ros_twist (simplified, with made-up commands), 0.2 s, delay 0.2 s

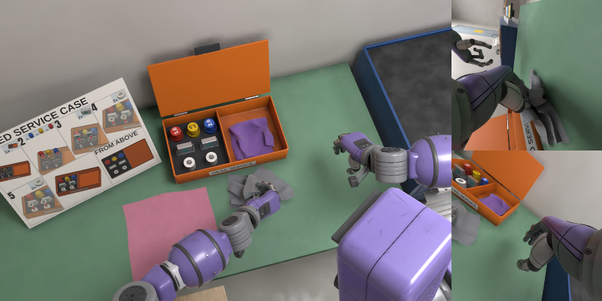R 416 -199 143, 1 0 -100, 100 -5 1, 45, tips 15 17 124, 23 77 125, 6 77 125, -10 40 66. L 448 31 42, 71 -10 -70, 14 99 0, 0, tips 15 -42 122, 21 -54 125, 4 -52 124, -13 -48 122. Base. Camera 69 255 1300, 39 -13 -91, -38 -93 -3

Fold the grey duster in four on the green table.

right_twist: {linear: {x: 0.000, y: 0.000, z: 0.000}, angular: {x: 0.00, y: 0.00, z: 0.00}}
right_gripper: {position: 0.045}
right_thumb: {thumb_x: 0.000, thumb_y: 0.000, thumb_z: 0.000}
right_index: {index_x: 0.000, index_y: 0.000, index_z: 0.000}
right_middle: {middle_x: 0.000, middle_y: 0.000, middle_z: 0.000}
right_ring: {ring_x: 0.000, ring_y: 0.000, ring_z: 0.000}
left_twist: {linear: {x: 0.006, y: 0.001, z: -0.002}, angular: {x: 0.09, y: 0.53, z: 0.00}}
left_gripper: {position: 0.000}
left_thumb: {thumb_x: 0.000, thumb_y: 0.000, thumb_z: 0.000}
left_index: {index_x: 0.000, index_y: 0.000, index_z: 0.000}
left_middle: {middle_x: 0.000, middle_y: 0.000, middle_z: 0.000}
left_ring: {ring_x: 0.000, ring_y: 0.000, ring_z: 0.000}
cmd_vel: {linear: {x: 0.000, y: 0.000}, angular: {z: 0.00}}
